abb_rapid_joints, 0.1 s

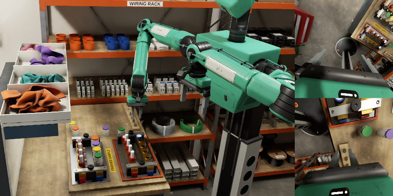R joints 12 91 -59 133 -125 56 -17, 285 -420 113, 1 1 -100, 94 -35 1, 31. L joints 106 43 -83 129 111 -96 88, 400 140 465, 0 0 -100, 0 -100 0, 110. Torso joints 840. Base. Camera 1224 999 1039, -52 -74 -43, -83 55 6
T_ROB_R: MoveAbsJ [12.5,91.5,-59.0,132.7,-124.9,55.9,-16.9], vmax, fine, tool0;
T_ROB_R: g_MoveTo 30.5;
T_ROB_L: MoveAbsJ [106.0,42.9,-83.0,128.8,110.5,-96.3,87.8], vmax, fine, tool0;
T_ROB_L: g_MoveTo 110.0;
Set_torso [839.8];
Set_base [0.0,0.0,0.0];

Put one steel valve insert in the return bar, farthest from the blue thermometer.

T_ROB_R: MoveAbsJ [11.0,93.6,-60.5,131.0,-125.1,51.4,-18.3], vmax, fine, tool0;
